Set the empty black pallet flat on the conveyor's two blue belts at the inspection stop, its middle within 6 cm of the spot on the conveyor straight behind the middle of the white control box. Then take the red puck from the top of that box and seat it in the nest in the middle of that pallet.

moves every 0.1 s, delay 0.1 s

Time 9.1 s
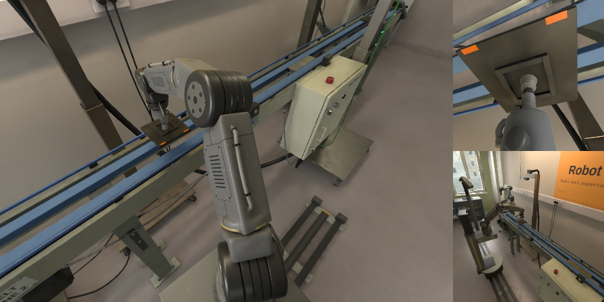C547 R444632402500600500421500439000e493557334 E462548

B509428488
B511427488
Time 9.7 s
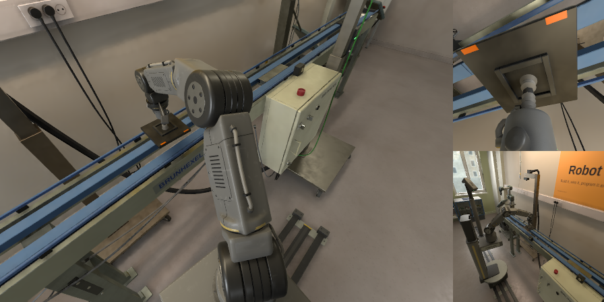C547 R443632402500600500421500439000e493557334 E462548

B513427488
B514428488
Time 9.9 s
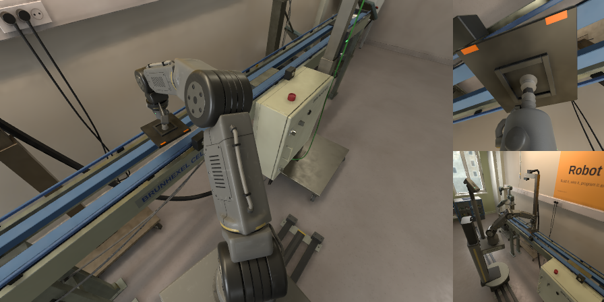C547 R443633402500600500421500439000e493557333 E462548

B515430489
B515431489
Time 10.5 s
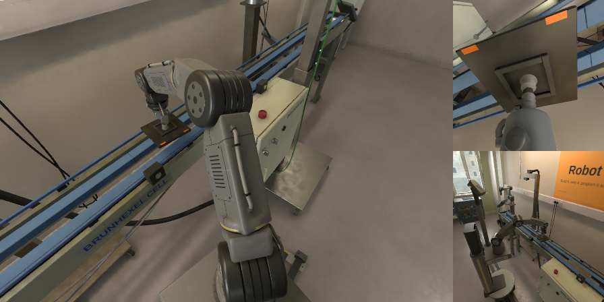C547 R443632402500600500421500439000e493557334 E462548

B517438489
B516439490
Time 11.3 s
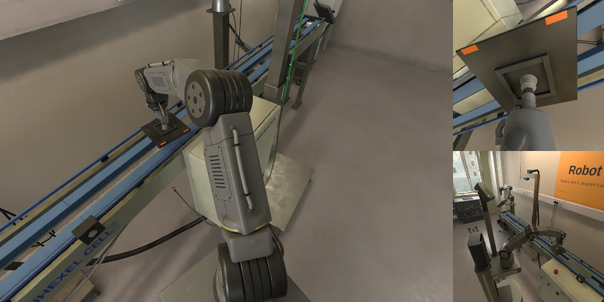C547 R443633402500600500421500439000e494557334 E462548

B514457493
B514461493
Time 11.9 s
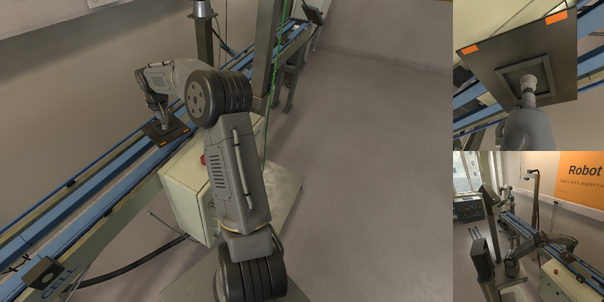C547 R443632402500600500421500439000e494557335 E462548

B500499495
B499502496
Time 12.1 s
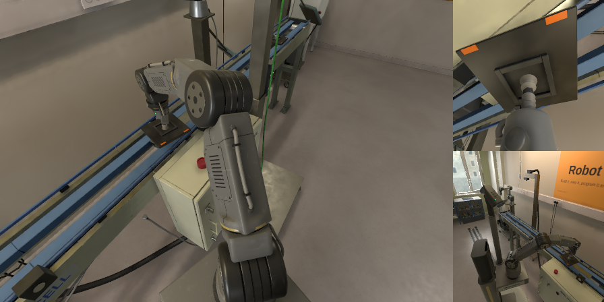C548 R443633402500600500421500439000e495557337 E462548

B500501497
B500500498
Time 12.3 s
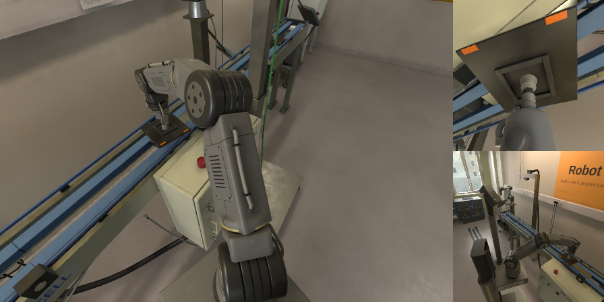C547 R443632402500600500421500439000e496557337 E462548

B500499498
hold
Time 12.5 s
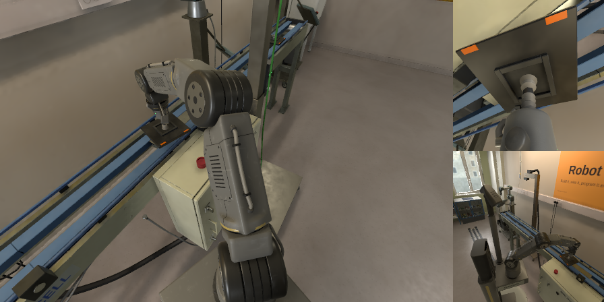C547 R443632402500600500421500439000e496557337 E462548

hold
hold
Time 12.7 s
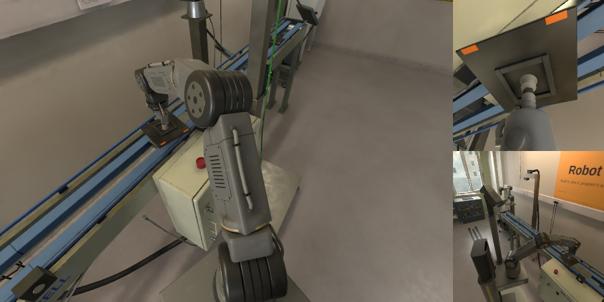C547 R443633402500600500421500439000e496557337 E462548

hold
hold
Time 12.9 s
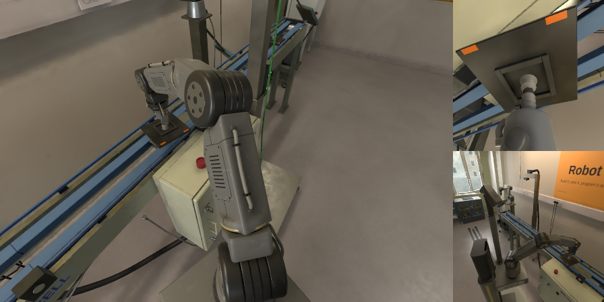C547 R443632402500600500421500439000e496557337 E462548

R500501506500499500500
R499503514500497500500
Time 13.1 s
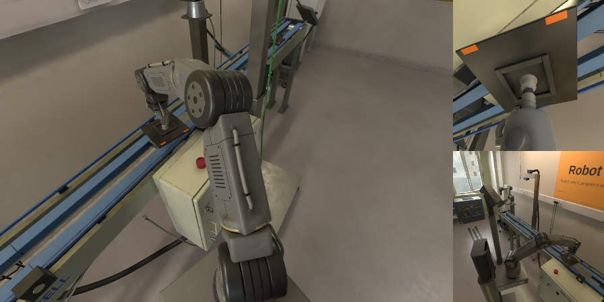C547 R443632402500600500421500439000e496557337 E462548

R498505523500495500500
R497507530500492500500
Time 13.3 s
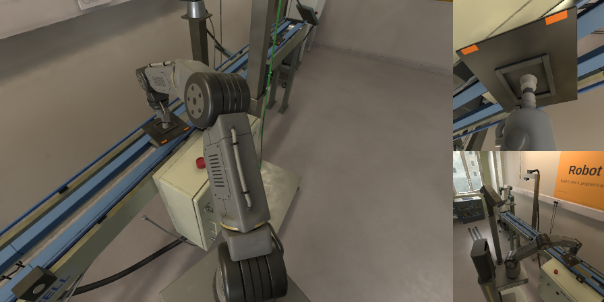C547 R443634406500600500423500436000e495559339 E462548

R497510537500489500500
R497513542501487500500
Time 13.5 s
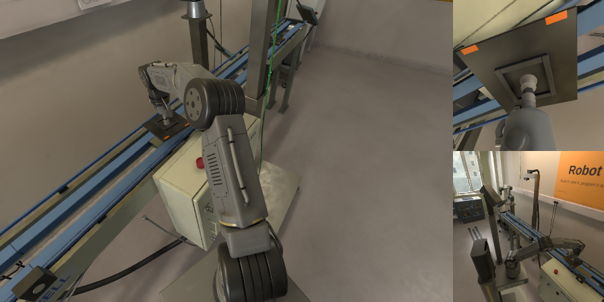C547 R442635413500600499427500431000e493565343 E462548

R497519541501488500500
R497525535501490500500
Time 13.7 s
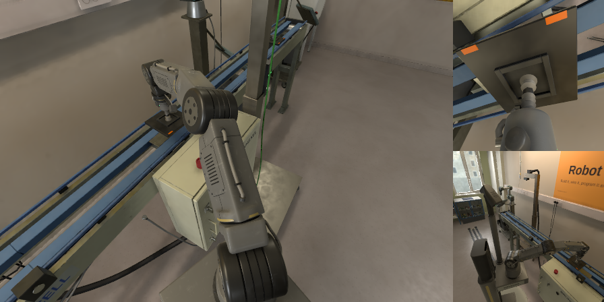C547 R442639423500600500435500424000e490574349 E462548

R498529521500493500500
R499528509
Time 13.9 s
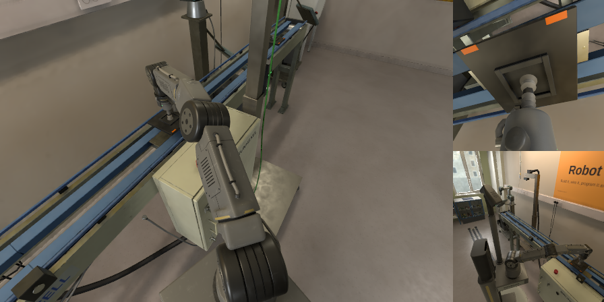C547 R442645429500600500440500420000e486585354 E462548

R500521503
R500515501
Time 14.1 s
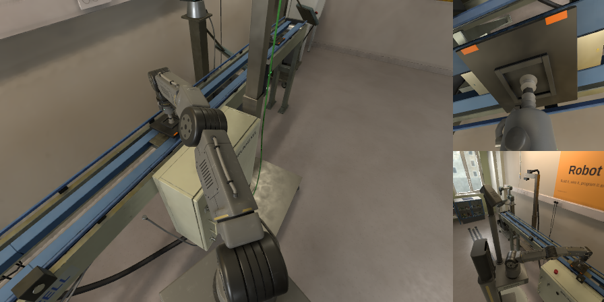C547 R441651431500600499441500419000e485591356 E462548

R500511500
R500508500
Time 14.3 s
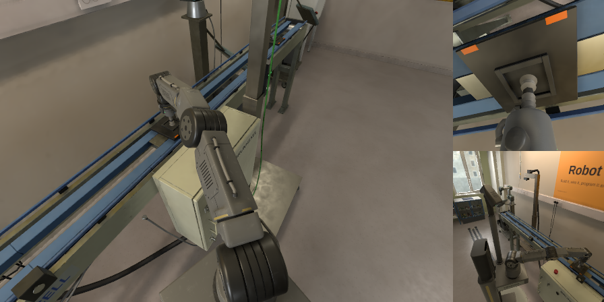C547 R441654431500600500441500419000e485592356 E462548

hold
R500503500500500500530
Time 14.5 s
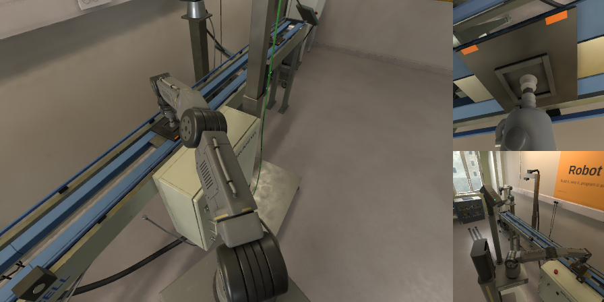C547 R441655431500600500441500419000e485593356 E462548

hold
hold
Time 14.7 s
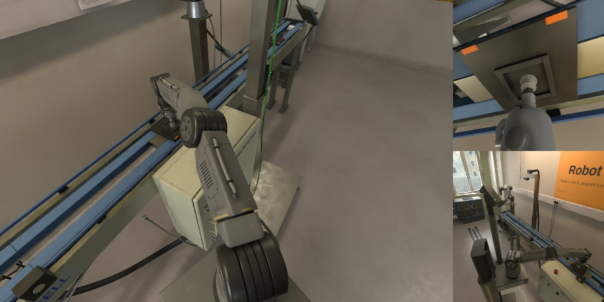C547 R441655431500600500441500419000e485593356 E462548

hold
hold
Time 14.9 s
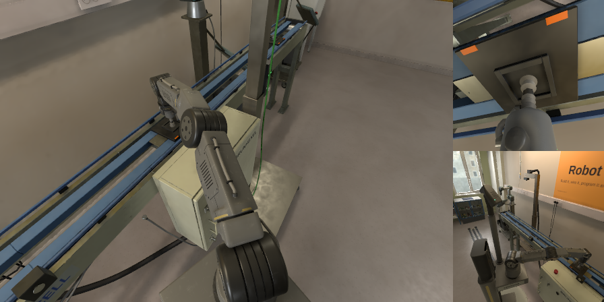C547 R441655431500600500441500419040e485593356 E462548

hold
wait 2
R500493499
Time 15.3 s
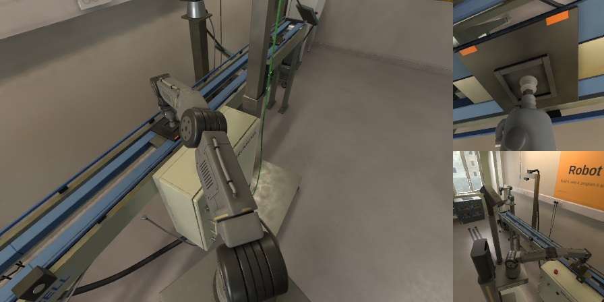C547 R441655431500600500441500419040e485593356 E462548

R501484499
R502473497
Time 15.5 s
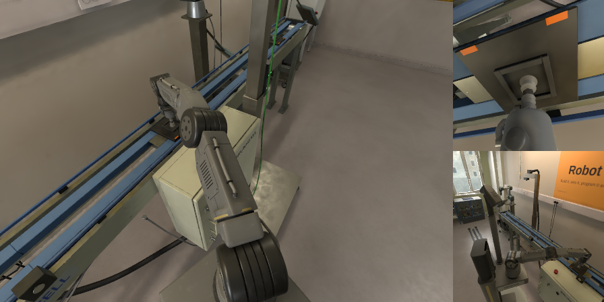C547 R441654431500600500441500419040e485592356 E462548

R504466493
R510464484
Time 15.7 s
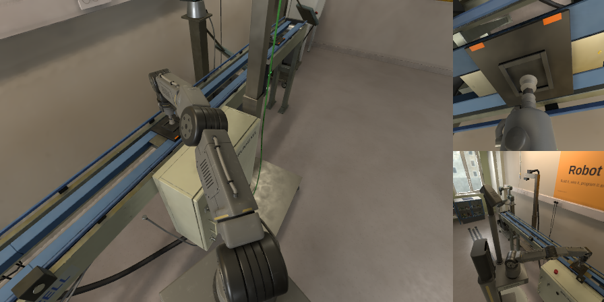C547 R442649430500600500441500419040e485589355 E462548

R517467475
R523479466e532449478
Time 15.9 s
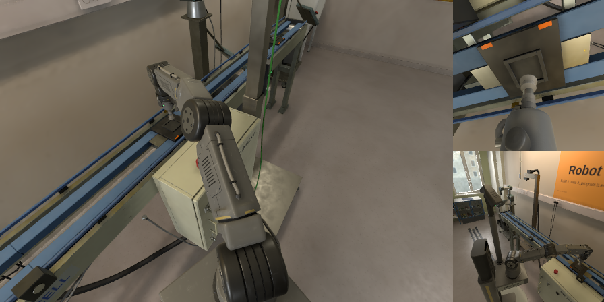C547 R444641427500600500441500419040e489581353 E462548

R526491460
R528498457
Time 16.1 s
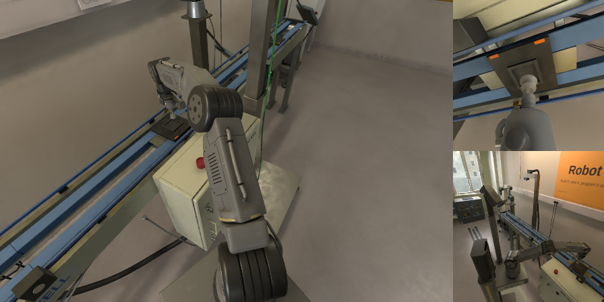C547 R448636420500600500441500419040e495570348 E462548

R528500456
R528500456
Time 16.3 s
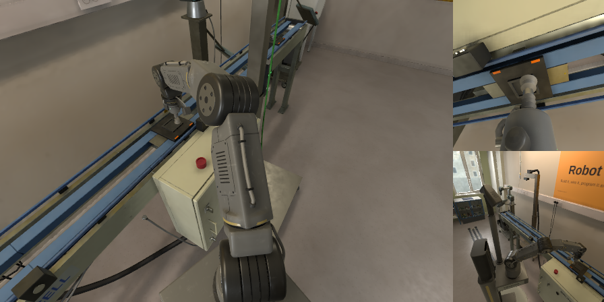C547 R454635411500600501441501419040e501560341 E462548

R528500457
R528502457
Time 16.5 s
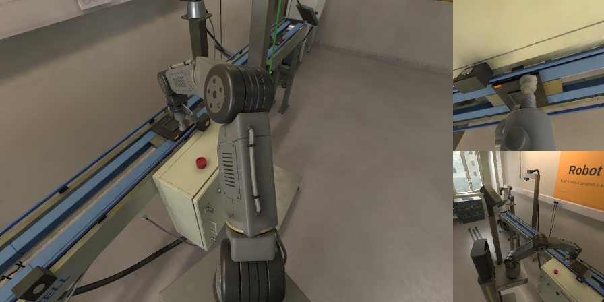C547 R461635401500600501441501419040e506552334 E462548

R527504458
R524508463
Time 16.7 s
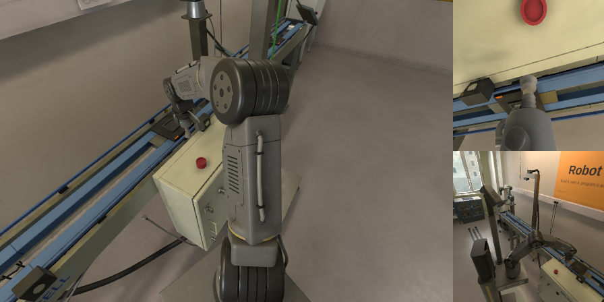C547 R467635392500600501441501419040e509546326 E462548

R519511470
R513512480
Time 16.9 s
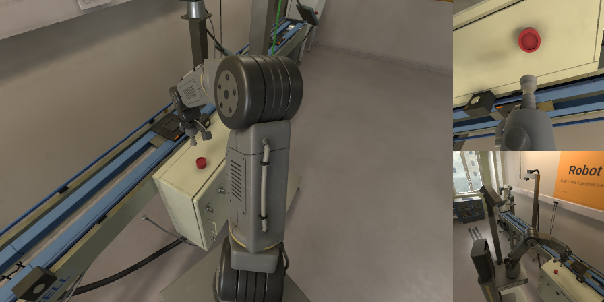C547 R472637383500600501441500419040e510542319 E462548

R508510488
R504506495
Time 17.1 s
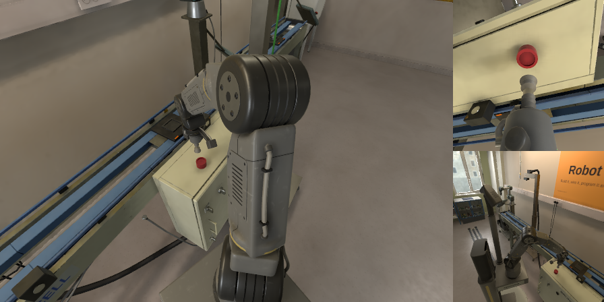C547 R475640378500600500441500419040e511541316 E462548

hold
R500500500
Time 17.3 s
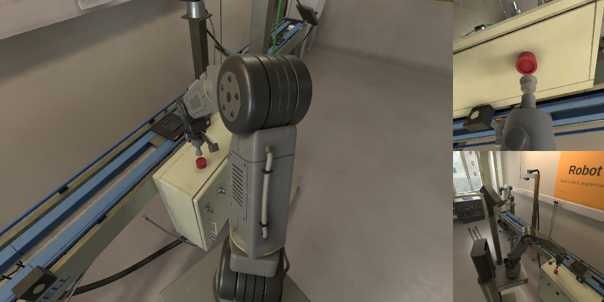C547 R476641377500600500441500419040e511540315 E462548

hold
R500501500
R501505501
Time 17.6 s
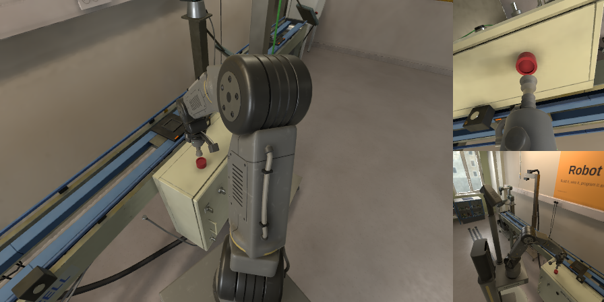C547 R476641377500600500441500419040e511541315 E462548

R501511501
R501516502
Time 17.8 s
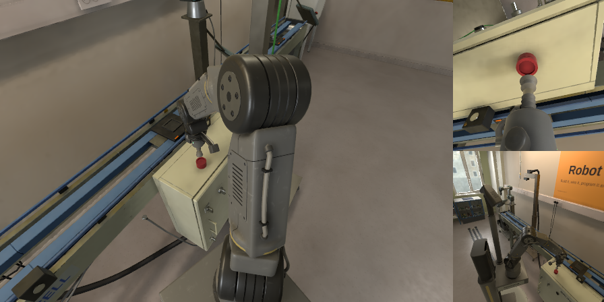C547 R476643377500600500441500419040e511541316 E462548

R501518502500500500460
R501516500
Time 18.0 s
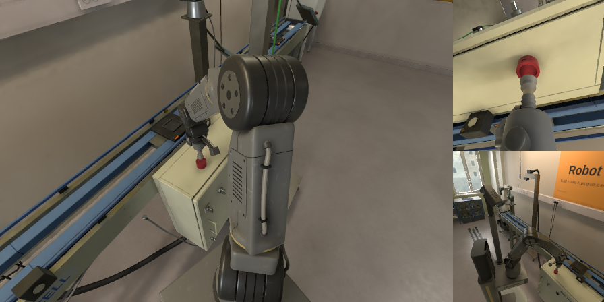C547 R477646377500600500441500419040e511542318 E462548

R500512500e503505508
R500509500
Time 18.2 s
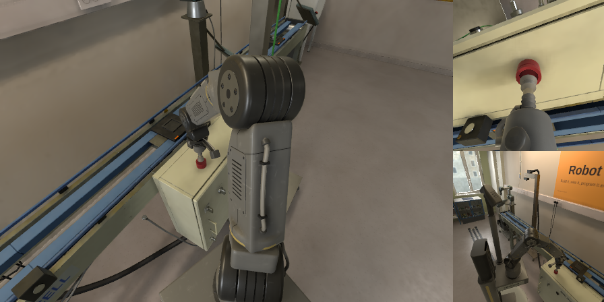C547 R477650377500600500441500419040e511543320 E462548

R500507500
hold
